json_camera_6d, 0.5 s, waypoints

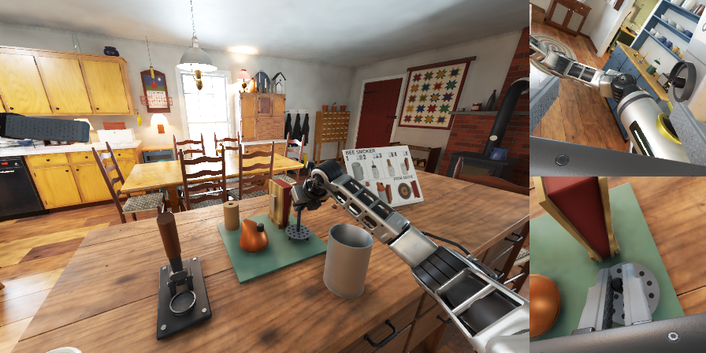R 118 105 664, -19 53 83, 95 -10 28, 11. L -192 -45 133, 100 7 -1, -1 0 -100, 110. Base. Camera 442, 0 -95 -32
{"right": {"position": [0.118, 0.105, 0.664], "rotation": [-0.228, -0.841, 0.490, 0.955, -0.096, 0.281], "gripper": 0.011}, "left": {"position": [-0.192, -0.045, 0.133], "rotation": [0.075, -0.997, -0.003, -0.006, 0.003, -1.000], "gripper": 0.110}, "base": [0.000, 0.000, 0.000]}

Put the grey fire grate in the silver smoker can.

{"right": {"position": [0.124, 0.065, 0.638], "rotation": [-0.228, -0.842, 0.488, 0.955, -0.096, 0.282], "gripper": 0.001}, "left": {"position": [-0.192, -0.045, 0.133], "rotation": [0.075, -0.997, -0.003, -0.006, 0.003, -1.000], "gripper": 0.110}, "base": [0.000, 0.000, 0.000]}
